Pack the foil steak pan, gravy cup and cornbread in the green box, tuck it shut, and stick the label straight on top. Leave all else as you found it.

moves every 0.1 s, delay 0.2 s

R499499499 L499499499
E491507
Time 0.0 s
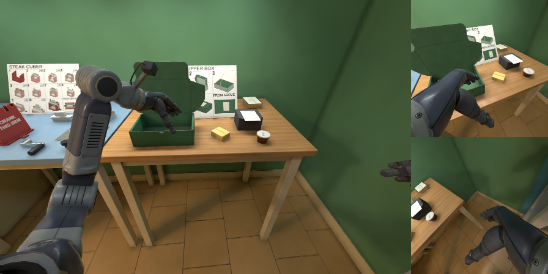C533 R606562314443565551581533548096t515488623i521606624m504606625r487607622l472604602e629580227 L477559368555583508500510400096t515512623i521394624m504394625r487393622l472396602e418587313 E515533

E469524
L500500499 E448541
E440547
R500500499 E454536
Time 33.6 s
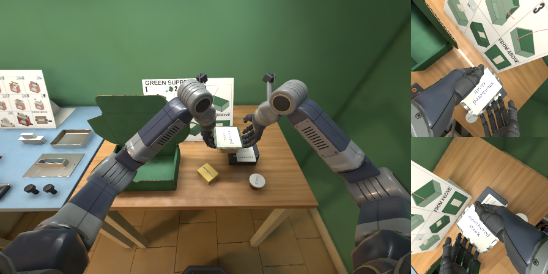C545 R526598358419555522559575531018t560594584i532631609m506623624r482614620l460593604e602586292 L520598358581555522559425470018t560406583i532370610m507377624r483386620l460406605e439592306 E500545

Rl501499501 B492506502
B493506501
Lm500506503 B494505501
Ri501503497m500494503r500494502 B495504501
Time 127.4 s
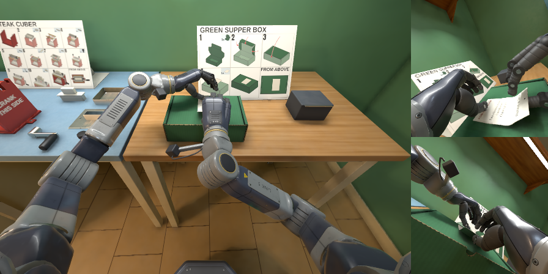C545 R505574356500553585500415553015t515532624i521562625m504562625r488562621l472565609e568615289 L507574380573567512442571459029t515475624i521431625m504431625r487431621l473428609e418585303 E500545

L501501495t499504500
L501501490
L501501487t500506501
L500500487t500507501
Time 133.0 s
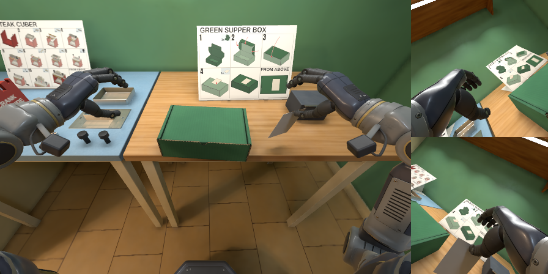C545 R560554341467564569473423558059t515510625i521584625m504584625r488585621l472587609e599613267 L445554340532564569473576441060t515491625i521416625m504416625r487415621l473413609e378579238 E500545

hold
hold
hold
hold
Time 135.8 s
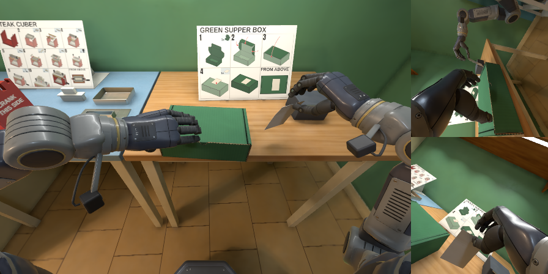C545 R560554341467564569473424558016t516530623i521559625m504561625r488558622l472560610e599613267 L486570318519574565403524502084t515503625i521404625m504404625r487404622l472403606e378558263 E500545

Rt499498502i500506501m500504501r500507500l500506499 L522518489503511513500e519488535
Rt499495502l500506499 L517528494502509510500e517508532
Rt499494503l500507500 L511537501501506506500e510517521
Rt500496501r500503500l500504500 L505536507
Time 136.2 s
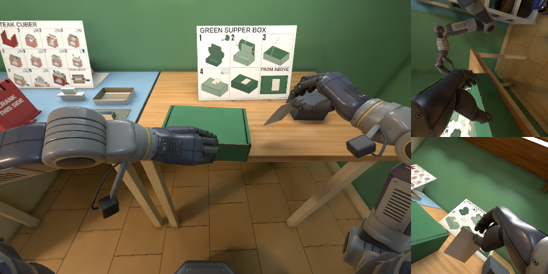C545 R560554341467564569473423558011t515533623i521559625m504560625r488559622l472560609e599614267 L495578313515574565402504519084t515503625i521404625m504404625r487404622l472403606e385548277 E500545

Rt500498501 L501530511
L499517516
L500505521
Rt500501500 L500500522
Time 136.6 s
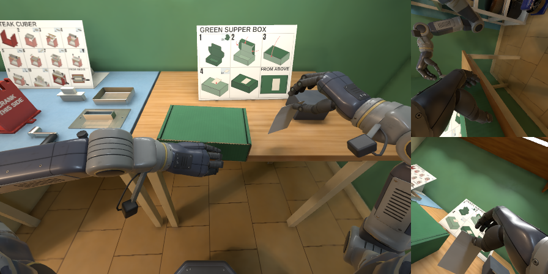C545 R560554341467564569473424558020t515528625i521563625m504563625r488564622l472566609e600613267 L497592317515575565402500522084t515503625i521404625m504404625r487404622l472403606e388556283 E500545

Rt500501499 L500499522e505496505
Rt500502499 L500499522e504496505
L500499521e505501506
L500499521
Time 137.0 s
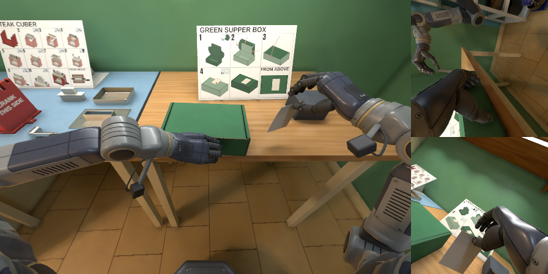C545 R560554341467564569473423558019t515529625i521563625m504563625r488564622l472566609e599613267 L497593328515575565402500522084t516503625i521404625m504404625r488403621l472403606e389557285 E500545

L499499521
Rt500501499 L499498515
L500495508
L500492496
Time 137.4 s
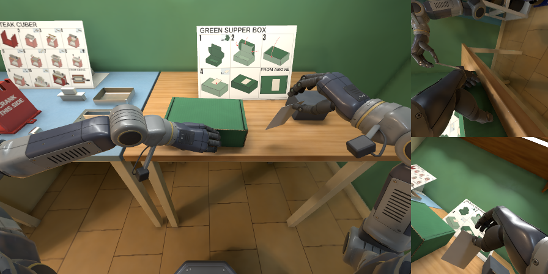C545 R560554341467564569473423558018t515530625i521563625m504563625r488564622l472566609e599614267 L497593337515575565402500522084t516503625i521404625m504404625r487403621l472403606e391558288 E500545

L500492487t498500499
L499495489t499500500
Rt500500501
hold
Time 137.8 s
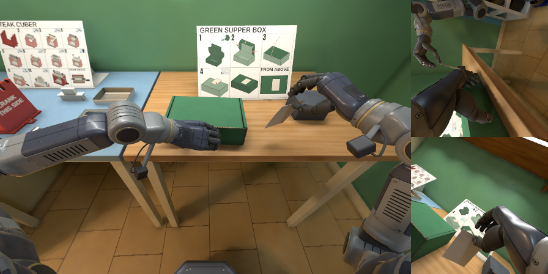C545 R560554340467564569473423558017t515531624i521563625m504563625r488564622l472566609e599614267 L497590335515574565402500522084t515503624i521404625m504404625r487403621l472403606e391557288 E500545

hold
Lt501500500
Rt501500500
hold
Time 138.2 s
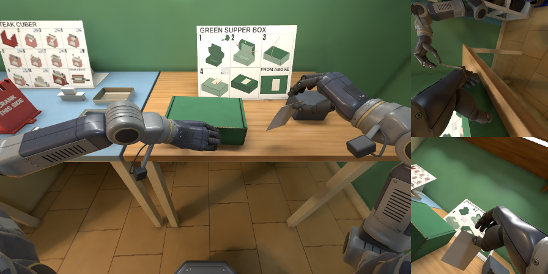C545 R560554341467564569473424558018t515531625i521563625m504563625r488564622l472566609e599614267 L497590335515574565402500522084t514503625i521404625m504404625r487403621l472403606e391557287 E500545

hold
hold
R494488499t500499500 L497488499t500499500i500503500m500502500r500502500l500501501
R487477500 L494475499t500490500i500512500m500510500r500510500l500509503e498487496
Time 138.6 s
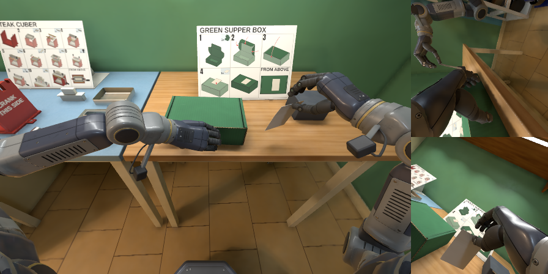C545 R560554341467564569473423558018t516531625i521563625m504563625r488564622l472566609e599614267 L497590335515574565402500522084t515503625i521404625m504404625r487403621l472403606e391557287 E500545

R479473503501501500500 L491467500t500489500i500513500m500512500r500512500l500510503e498484495
R472476508501504500500 L490463501t500489500i500513500m500512500r500512500l500509502e498486495
R466486514501507500500t499500500 L489463506496499496500t500490500i500513500m500512500r500512500l500513500
R462496519502508501500 L489466513492498492500t500490500i500512500m500512500r500512500l500512500
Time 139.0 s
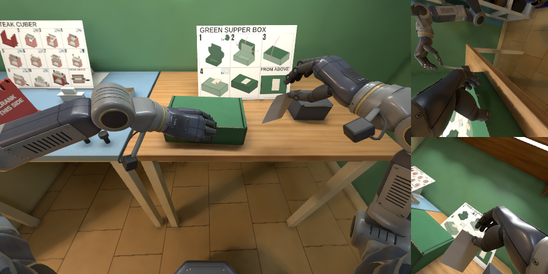C545 R554545342468564570474423558018t515530625i521563625m504563625r488564622l472566609e603605275 L494579335515574565402500522064t515494625i521415625m504414625r487414621l473412609e390552286 E500545

R461501521503509501500 L491476518490497490500t500490500i500510500m500512500r500512500l500511500
R461502521503510501500t500501499 L494485520489496489500t500491500i500504500m500505500r500505500
R461502521503510501500e472492528 L496491520489496489500t500501500i500500501m500501500r500504500e504512506
R461501520503510501500e469491527 L496495519489496489500t500491498i500506499m500503499e504512506
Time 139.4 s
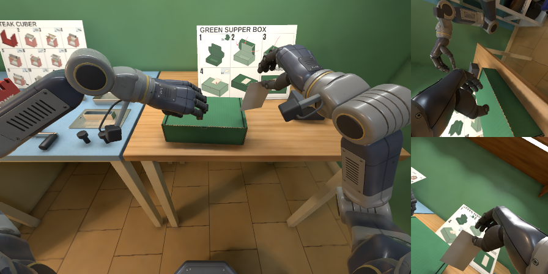C545 R537543351477562575482422559018t515530625i521563625m504563625r488564622l472566609e598598289 L491566341522580556403515518038t515482625i521429625m504429625r487428622l473426609e390553286 E500545

R462502520503510501500e466491525 L496497519488496488500t500497500i500502500m500502500e505515507
R462502521503510501500e464491522 L497497520488496488500t500491499i500504499m500502500
R462502521503510501500e463491520 L497497520489496489500t501484496i500507498m500504499
R464502520503509501500t500500501e464490516 L497497520489496489500t499500500i500498500m500499500
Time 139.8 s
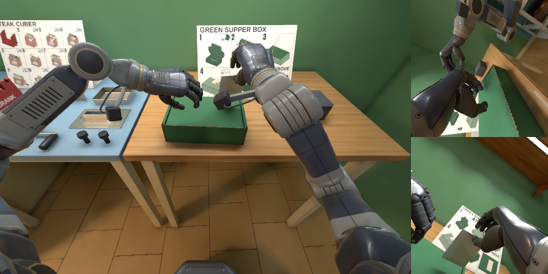C545 R520544361487559580492419558017t515531624i521563625m504563625r488564622l472566609e584594301 L489564349534584543406535507029t515476624i521433625m504431625r487430622l473428609e392559288 E500545

R472501516502507501500e472492511 L497497519489496488500i500496501m500499500
R481500510502505501500e480494507 L497497519489496488500
R491500504 L498498519489496488500t500504501
Rt500499500 L498498520489496488500
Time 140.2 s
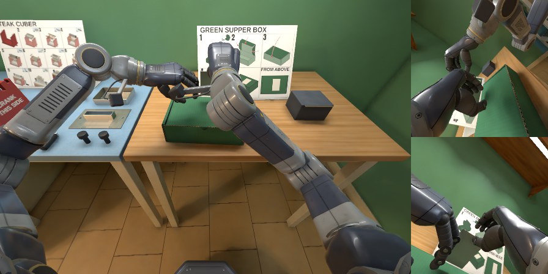C545 R507545369497556583501417556018t515531625i521563625m504563625r488564622l472566609e569590308 L488563358547583530414551494027t515473624i521432625m504431625r487430622l473428609e395565291 E500545

R501499499500500500500 L498498520488496489500
L498497519488496489500
L497497519489496488500
L497498519489496488500
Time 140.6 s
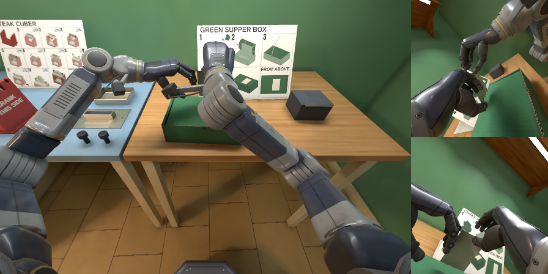C545 R505545370498556583502417556018t515530625i521563625m504563625r488564622l472566609e566589309 L487562367560578519425563479030t515476624i521431625m504431625r487430622l473428609e399570295 E500545

L498499517490496490500e509505506
Rt501501500 L499499514491497492500e507502504
L499498508495498495500
hold
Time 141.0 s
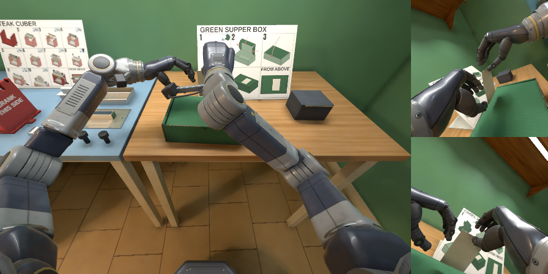C545 R505545370498556583502417556019t515530625i521563625m504563625r488564622l472566609e566589309 L487561375572569510438570464030t515476624i521431625m504431625r487430622l473428609e404574297 E500545

hold
hold
hold
Rt500500499
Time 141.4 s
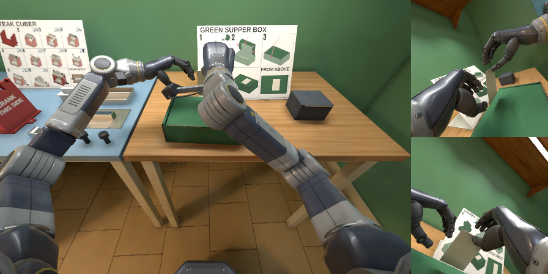C545 R505545370498556583502417556018t515531625i521563625m504563625r488564622l472566609e566589309 L486561376574567509441571462030t515476624i521431625m504431625r487430622l473428609e405574298 E500545

R501503499
R502509499500499501500
R502513498500499502500t499500500
R501512496
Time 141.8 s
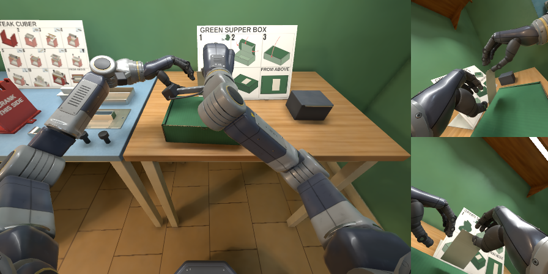C545 R505547370497556583502417556017t516531624i521563625m504563625r488564622l472566609e566590308 L486561376574567509441571462030t515476624i521431625m504431625r487430622l473428609e405574298 E500545

R500511492
R500509487501499500500t500499501
R500510483
R500512482501500500500
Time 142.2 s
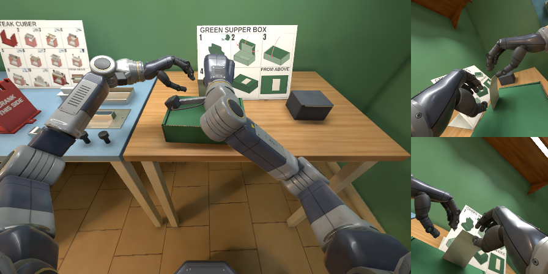C545 R505552367496556583502417556017t515531624i521563625m504563625r488564622l472566609e568595306 L486561376574567509441571462030t515476624i521431625m504431625r487430622l473428609e405574298 E500545

R500515482e503512492 L505501499
R499518483501500500500e504513490 L511505499
R499519486t500501500e504514488 L515507499
R500519490501500500500e505515487 L514506499
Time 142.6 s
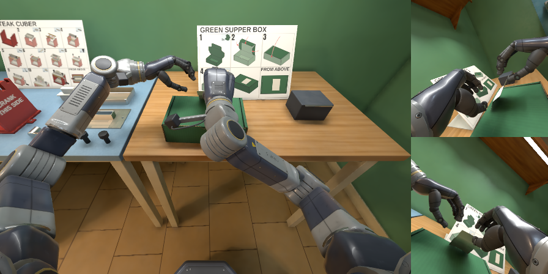C545 R505558360495554584502416554019t515530625i521563625m504563625r488564622l472566609e569600302 L488561376574567509441571462030t515476624i521431625m504431625r487430622l473428609e405574298 E500545

R501519492e505514488 L510503499
R500517495 L505501499
R500512497t500500499
hold
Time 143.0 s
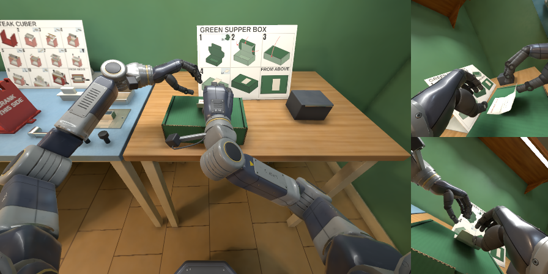C545 R504566356495553585502415553018t515531625i521563625m504563625r488564622l472566609e571606297 L493564377574567509440571462030t515476624i521431625m504431625r487430622l473428609e407576300 E500545

hold
hold
hold
R500504498 L509503494
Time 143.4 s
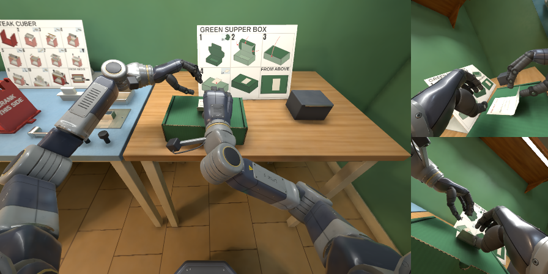C545 R504569356495553584502415553018t515531624i521563625m504563625r488564622l472566609e572608295 L493564377574567509441571462030t515476624i521431625m504431625r487430622l473428609e407576300 E500545

R499508498t500500501 L518507488
R499509497501500500500 L525509484
R500509496t501498501 L526510483e501507498
L523512485e501506498
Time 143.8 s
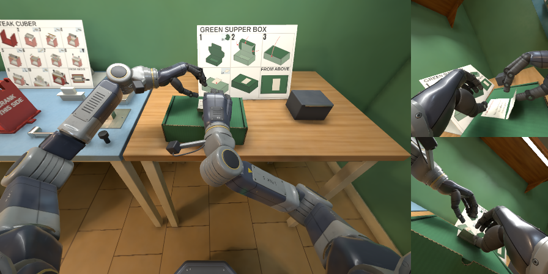C545 R504571355495553585502415553016t514533624i521563625m504563625r488564622l472566609e572610294 L498566374574567509441571462030t515476624i521431625m504431625r487430622l473428609e407578299 E500545

R500503501t502495501 L517512489e502507499
Rt502495501 L509511494e502507499
L503510498
Rt501496501 L501509499
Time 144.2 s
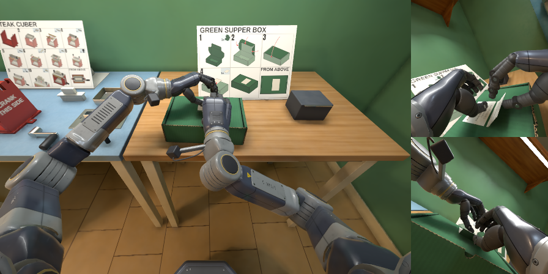C545 R504573355495553585502415553016t515532624i521563625m504563625r488564622l472566609e572611292 L507571368574567509440571462030t515476624i521431625m504431625r487430622l473428609e408581299 E500545

Rt501497501 L501508498
L500505499
R501500499 Lt500504501
R501500497t501500500 Lt499506501
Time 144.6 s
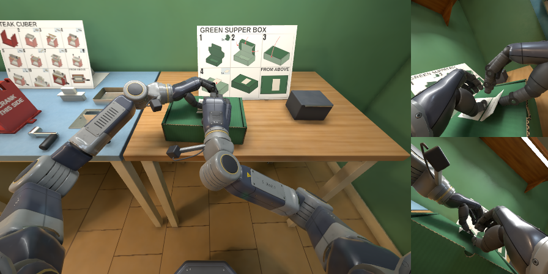C545 R504573355495553585502415553020t515528625i521563625m504563625r488564622l472566609e572611292 L507575368574567509441571462026t515472624i521431625m504431625r487430622l473428609e408584298 E500545

R500500494t500501500 Lt499507501
R500499492t500502500 L502502499t498508501
R500499492t499503499 Lt498509501
R500500492 Lt498510501
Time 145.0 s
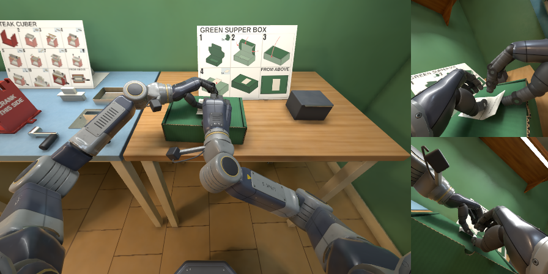C545 R504573353495553585502415553020t516528625i521563625m504563625r488564622l472566609e572612291 L507575368574567509441571461025t516471623i521431625m504431625r487430622l473428609e408584298 E500545

R500500492 Lt498510502
R500499492 Lt498511502
R500499493 L501503499t498512502
R500500495
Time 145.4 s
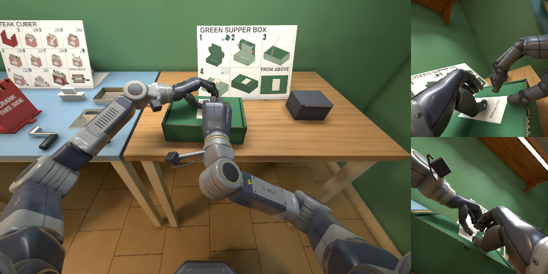C545 R504573350495553585502415553018t515531624i521563625m504563625r488564622l472566609e571613291 L507575368574567509441571462026t516472623i521431625m504431625r487430622l473428609e408584298 E500545

Lt498513502
Lt498514502
hold
R503499500499500500500 Lt498515501
R512498501495498499500e510496501
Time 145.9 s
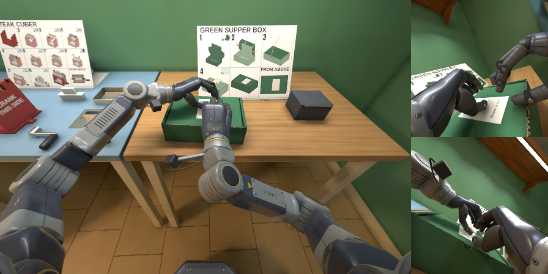C545 R504573349495553585502415553018t515531624i521563625m504563625r488564622l472566609e571613290 L507574368574567509441571462026t515472624i521431625m504431625r487430622l473428609e408584298 E500545

R522497502492496498500e518495499 Lt498516501
R528497502490495497500e522494497 Lt497517502
R529497502489495497500
R523500501491496497500 Lt497517502
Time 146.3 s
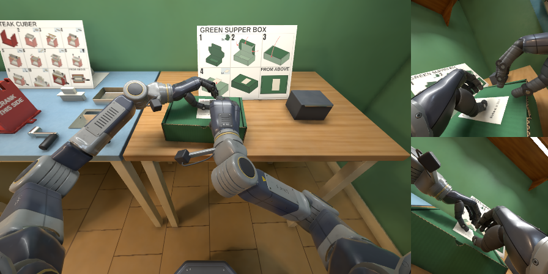C545 R510573349493560580498420560018t515531624i521563625m504563625r488564622l472566609e575612290 L507574368574567509441571462027t515473624i521431625m504431625r487430622l473428609e408584298 E500545

R514505500494497498500 Lt498518501
R506508500
R502508500499500500500 L500505500
R500505500 L500503504t498519501
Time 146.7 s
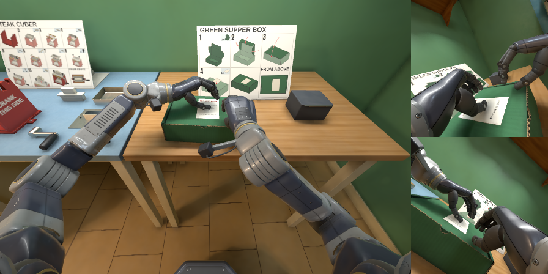C545 R518574350491569572492428569018t515531624i521563625m504563625r488564622l472566609e582611288 L507574368574567509441571462028t515474624i521431625m504431625r487430622l473428609e408584298 E500545

L500502509
Rt500497501 L500502513500501500500
L500504514t493516501
Rt500496501 L500505515t491514501
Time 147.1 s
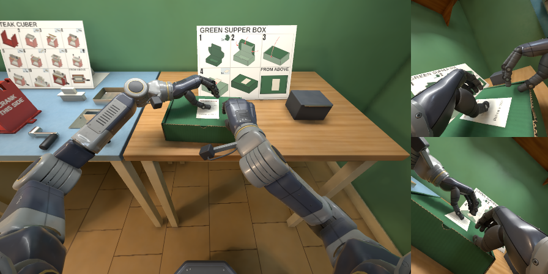C545 R519576350491569571492428569015t515533623i521563625m504563625r488564622l472566609e583612286 L507573371574566509441571462032t520478624i521431625m504431625r487430622l473428609e409583299 E500545

Rt500495501 L501505514t490513501
L501506515t488512500
R500501500t500494502 L501506515t487511500e509495507
L501506515t487510500
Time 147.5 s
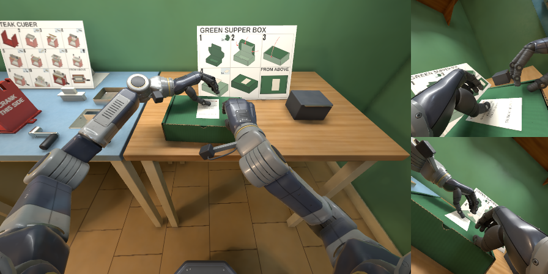C545 R519576350491569572492428569015t515533624i521563625m504563625r488564622l472566609e583612286 L507573376574566508441571462033t520479625i521431625m504431625r487430622l473428609e413582303 E500545

Rt501493502 L501506513
Rt501492502 L500506503t489510500
L499506493
Rt500491501 L498506488t492511500
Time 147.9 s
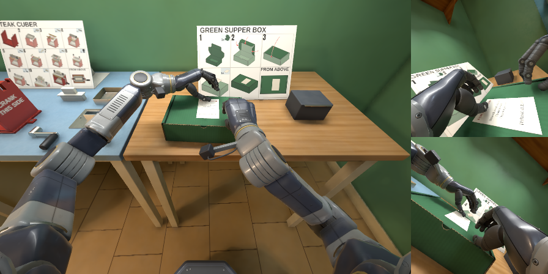C545 R519576350491569572492428569015t515533624i521563625m504563625r488564622l472566609e583612286 L508573381574566508441571462031t515477625i521431625m504431625r487430622l473428609e417580305 E500545

L498505486
Rt500490501 L499504485t500515501
L500504484t503516501
Rt500490502 L500504484t505516501
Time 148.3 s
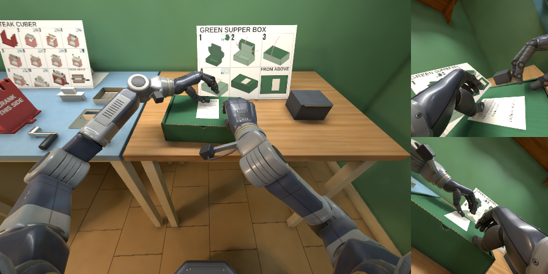C545 R519576350491569572492428569016t515532624i521563625m504563625r488564622l472566609e583612286 L507573376574566509441571462027t506473624i521431625m504431625r487430622l473428609e414582302 E500545

L500504484t506515501e490501493
L500504484t506515501e490500493
Rt500490502 L500504484t506514502e492503493
L500504484t506514502
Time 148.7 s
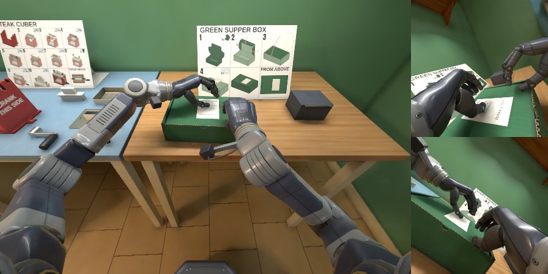C545 R519575350491569572492428569017t515531624i521563625m504563625r488564622l472566609e583612286 L507573370574566509441571462030t510476624i521431625m504431625r487430622l473428609e409583299 E500545

L500504485t505513502
L500504485t504512501
Rt500489502 L500504484
L500503484t502511501
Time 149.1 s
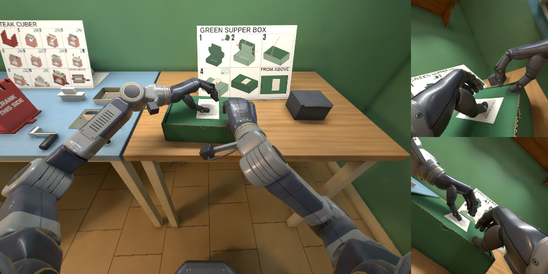C545 R519575350491569572492428569017t515531624i521563625m504563625r488564622l472566609e583612286 L506574364574566509441571462031t515477624i521431625m504431625r487430622l473428609e406584296 E500545

L501503486
L501503491t501510501
hold
Lt500509501
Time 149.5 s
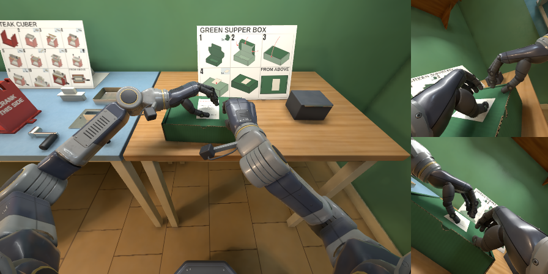C545 R519575350491569572492428569017t515531624i521563625m504563625r488564622l472566609e583612286 L506574358574566509441571462031t517477624i521431625m504431625r487430622l473428609e403585293 E500545

Rt499488502
Lt500508501
Le505509500
Lt499508501e512519500
Lt499507501e517525500
Lt499507501e519525500
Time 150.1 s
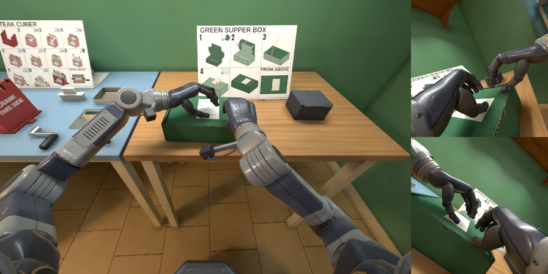C545 R519575350491569572492428569017t515531624i521563625m504563625r488564622l472566609e583612286 L506574358574566509441571462031t517477624i521431625m504431625r487430622l473428609e403586293 E500545

Le521524500
Lt499506501e523523499
R500501500t500483501i500504500m500504500r500504500l500504500 L501501499t499512501i500495500m500495501r500495500l500495500e523520500
R500491500t500473500i500513500m500513500r500511500l500512500 L501490499t499522500i500486500m500486501r500488500l500489500e517508505
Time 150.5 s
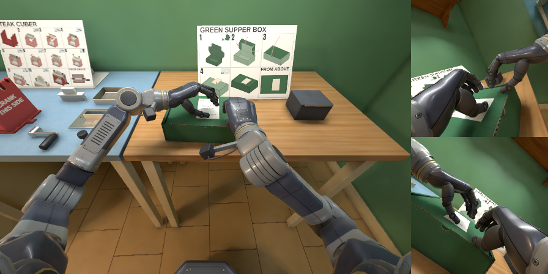C545 R519575350491569572492428569017t515531624i521563625m504563625r488564622l472566609e583612286 L506574358574566509441571462031t516477624i521431625m504431625r487430622l473428609e411597292 E500545

R503480499t500462497i500520500m500518500r500517500l499520500 L498478499500499501500t499526499i500486500m500486500r500487500l500486500e505495508
R514472496501497500500t500466496m500516500l500516500 L485472494502494501500t499521498r500490500
R527470492501494500500t500478495i500509500m500510500r500511500 L471473488503489502500t500500499
R540475489502491500500t501498499e534497477 L462480485504485502500t500491500
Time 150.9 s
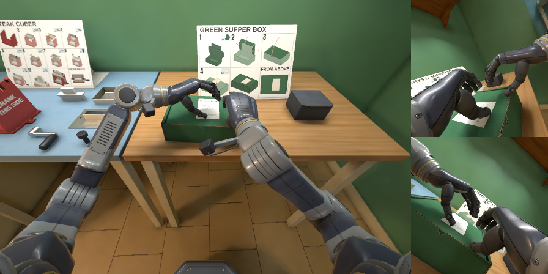C545 R519571350492570571492428569050t515510625i521575626m504575626r488574622l472578609e583608290 L506569357574567509441571462060t515495625i521419626m504419626r487420622l473417610e417600294 E500545

R547483488503490501500t500513503r500503500e538506459 L458488485505484502500t500489501
R550487488502489501500t499516503 L458492485505484502500
R549488488502489501500t499514502 L457493485504483502500
R546488489502490501500 L457493485504483503500t500499500e481506471
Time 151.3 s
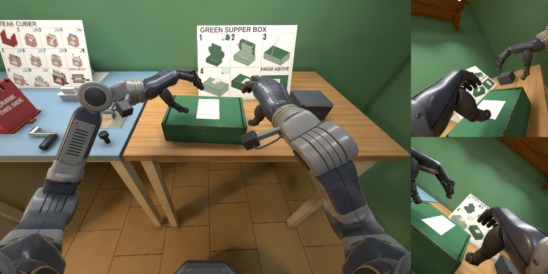C545 R535561346483568571484426566074t516495623i521584626m504584626r488585622l472587609e596607282 L490561353568568528447572454062t515493624i521416625m504416625r487416622l473413609e406600286 E500545

R541489490502491501500 L457494485504483503500e484505471
R531492492502493501500 L457494485504483503500e488506472
R521495494501495501500 L457493485504484503500e490506473
R510497497 L459493486504484503500e491507474
